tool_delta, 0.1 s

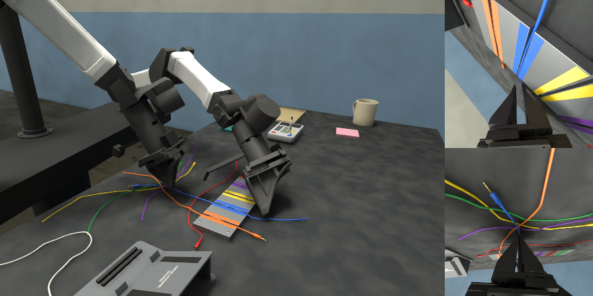R -114 347 570, 51 85 -15, 47 -13 87, 1. L 91 341 475, 40 58 -71, 12 73 67, 12. Camera 361, 1 40 92, 100 -2 0

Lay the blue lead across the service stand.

R500500500500500500499 L489496500501496501500
